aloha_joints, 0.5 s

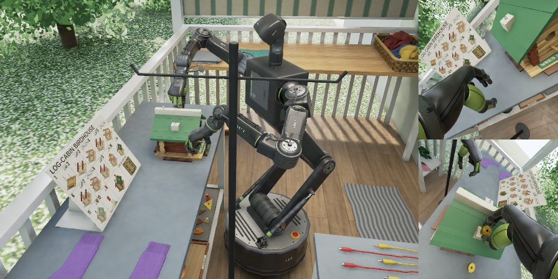R joints 131 59 -125 120 105 -45 7, 430 -175 197, -2 1 -100, 67 74 0, 19, tips 14 29 124, 23 63 125, 6 64 125, -10 43 56, -22 42 51. L joints 69 50 -64 121 61 -75 33, 463 132 131, 3 3 -100, -84 54 -1, 37, tips 15 -21 124, 24 -73 125, 7 -73 125, -10 -40 66, -21 -39 60. Torso joints 386. Base. Camera 881 1273 942, -32 -79 -53, -92 39 -3
[1.201, 0.868, -1.114, 2.106, 1.062, -1.303, 0.580, 0.39, 0.015, -0.021, 0.124, 0.024, -0.073, 0.125, 0.007, -0.073, 0.125, -0.010, -0.040, 0.066, -0.021, -0.039, 0.060, 2.282, 1.036, -2.185, 2.087, 1.828, -0.781, 0.119, 0.20, 0.014, 0.029, 0.124, 0.023, 0.063, 0.125, 0.006, 0.064, 0.125, -0.010, 0.043, 0.056, -0.022, 0.042, 0.051, 0.386, 0.000, 0.000, 0.000]

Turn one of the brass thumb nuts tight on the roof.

[1.199, 0.870, -1.114, 2.110, 1.059, -1.302, 0.582, 0.39, 0.015, -0.021, 0.124, 0.024, -0.073, 0.125, 0.007, -0.073, 0.125, -0.010, -0.040, 0.065, -0.021, -0.039, 0.060, 2.249, 0.896, -2.074, 2.268, 1.290, -1.186, 1.424, 0.05, 0.017, 0.048, 0.118, 0.022, 0.054, 0.123, 0.006, 0.055, 0.121, -0.010, 0.043, 0.056, -0.021, 0.041, 0.051, 0.386, 0.000, 0.000, 0.000]
